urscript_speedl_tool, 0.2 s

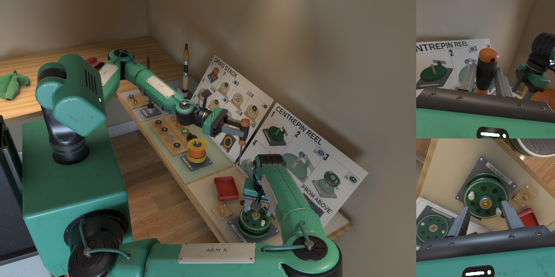R 210 841 690, 1 99 10, -98 -1 21, 60. L 157 682 892, 92 0 -39, -39 0 -92, 33. Base. Camera 949, 4 63 77, 100 -6 0

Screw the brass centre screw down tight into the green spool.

speedl(in_tool([0.075, -0.004, -0.027, -0.14, -0.94, -0.45]), a=5) # right
rq_move(116) # right
speedl(in_tool([0.000, 0.067, 0.053, 0.04, 0.00, -0.01]), a=5) # left
rq_move(200) # left
set_base([0.000, 0.000, 0.00])
